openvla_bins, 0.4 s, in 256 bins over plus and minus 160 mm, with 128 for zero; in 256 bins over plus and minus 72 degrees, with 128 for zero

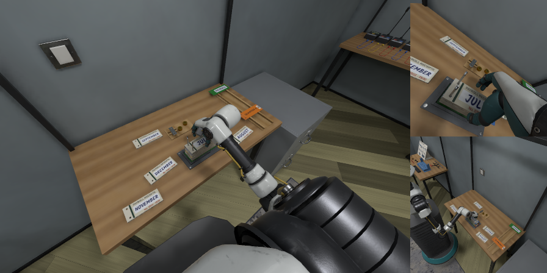R -17 11 741, -8 67 73, -62 -61 50, 65, tips 15 7 124, 24 86 125, 7 86 125, -10 41 63, -21 39 57. Base. Head -34 49. Camera 661, 3 -64 -77

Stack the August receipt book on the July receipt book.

178 94 150 130 127 124 171 128 128 128 128 128 128 128 128 128 128 127 129 128 127 130 128 128 128 128 128
